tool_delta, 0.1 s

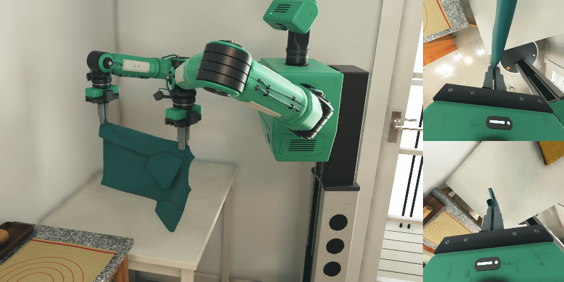R -377 434 1481, 0 100 0, 64 0 77, 4. L -75 435 1231, 0 100 -1, 63 1 77, 4. Base. Camera 1586, 1 32 95, 100 -3 0

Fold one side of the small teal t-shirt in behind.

R479466501500500487499 L482509500500500487498 B500500500
